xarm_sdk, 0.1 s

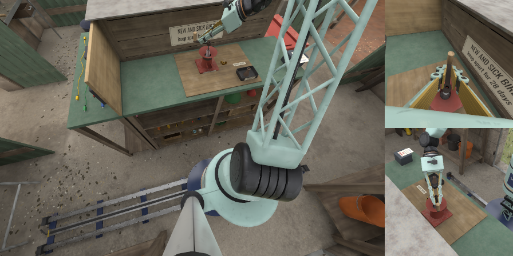R 846 -90 198, 37 65 -66, 87 -50 0, 15. Camera 38 195 703, 40 -11 -91, -26 -97 0
arm.set_servo_cartesian([846.3, -89.6, 198.3, 180.0, -48.4, 60.3])
arm.set_gripper_position(72)

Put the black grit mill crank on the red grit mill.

arm.set_servo_cartesian([846.3, -89.6, 192.3, 180.0, -48.4, 60.3])
arm.set_gripper_position(1)
